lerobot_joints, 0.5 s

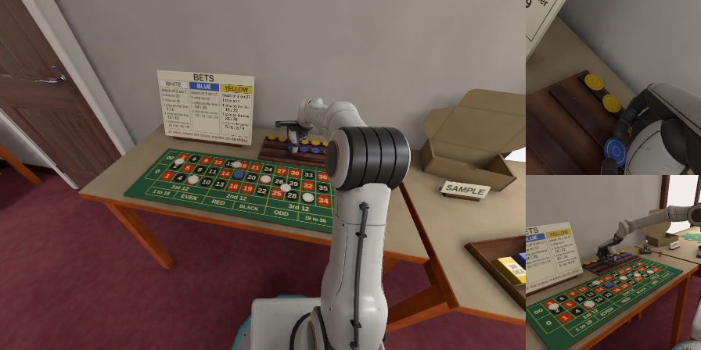R joints 2 27 83 -4 38 -18, 792 2 15, 1 0 -100, 100 4 1, 19, tips 24 37 154, 25 93 156, 9 62 103, -14 57 92, -30 56 82. Torso joints 335. Base. Camera 25 155 565, 73 -1 -69, -2 -100 0
{"j1.pos": 2.4, "j2.pos": 27.5, "j3.pos": 82.5, "j4.pos": -4.4, "j5.pos": 37.9, "j6.pos": -17.9, "grip.pos": 14, "thumb_x.pos": 23.7, "thumb_y.pos": 37.5, "thumb_z.pos": 154.2, "index_x.pos": 24.6, "index_y.pos": 92.9, "index_z.pos": 155.9, "middle_x.pos": 9.1, "middle_y.pos": 61.6, "middle_z.pos": 102.8, "ring_x.pos": -13.7, "ring_y.pos": 57.0, "ring_z.pos": 91.6, "little_x.pos": -30.0, "little_y.pos": 55.9, "little_z.pos": 82.4, "t1.pos": 334.8, "forward.pos": 0.0, "left.pos": 0.0, "turn_left.pos": 0.0}

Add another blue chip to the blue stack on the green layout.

{"j1.pos": 2.3, "j2.pos": 27.1, "j3.pos": 81.9, "j4.pos": -4.9, "j5.pos": 39.1, "j6.pos": -18.0, "grip.pos": 2, "thumb_x.pos": 24.2, "thumb_y.pos": 41.4, "thumb_z.pos": 154.0, "index_x.pos": 24.7, "index_y.pos": 89.2, "index_z.pos": 155.6, "middle_x.pos": 9.1, "middle_y.pos": 61.6, "middle_z.pos": 94.8, "ring_x.pos": -14.1, "ring_y.pos": 57.3, "ring_z.pos": 85.3, "little_x.pos": -29.9, "little_y.pos": 57.3, "little_z.pos": 75.7, "t1.pos": 334.8, "forward.pos": -0.1, "left.pos": -0.1, "turn_left.pos": 0.0}
